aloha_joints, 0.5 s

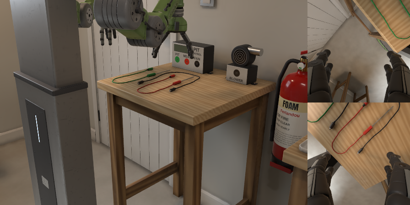R joints -23 -37 89 68 110 164 168, 391 -45 154, -1 7 -100, 80 -60 -5, 126, tips 18 -74 147, 18 74 147, -18 74 147, -18 -74 147. L joints 34 -29 90 55 65 -151 74, 406 408 153, 5 0 -100, -71 -70 -3, 126, tips 18 74 147, 18 -74 147, -18 -74 147, -18 74 147. Torso joints 763. Base. Camera -564 -968 454, 63 69 -36, 73 -68 -1
[0.592, -0.512, 1.579, 0.965, 1.126, -2.634, 1.293, 1.00, 0.018, 0.074, 0.147, 0.018, -0.074, 0.147, -0.018, -0.074, 0.147, -0.018, 0.074, 0.147, -0.400, -0.654, 1.546, 1.192, 1.927, 2.862, 2.929, 1.00, 0.018, -0.074, 0.147, 0.018, 0.074, 0.147, -0.018, 0.074, 0.147, -0.018, -0.074, 0.147, 0.763, 0.000, 0.000, 0.000]

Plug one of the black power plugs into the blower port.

[0.592, -0.501, 1.572, 0.960, 1.124, -2.631, 1.291, 1.00, 0.018, 0.074, 0.147, 0.018, -0.074, 0.147, -0.018, -0.074, 0.147, -0.018, 0.074, 0.147, -0.401, -0.644, 1.542, 1.185, 1.928, 2.861, 2.930, 1.00, 0.018, -0.074, 0.147, 0.018, 0.074, 0.147, -0.018, 0.074, 0.147, -0.018, -0.074, 0.147, 0.763, 0.009, 0.007, -0.005]
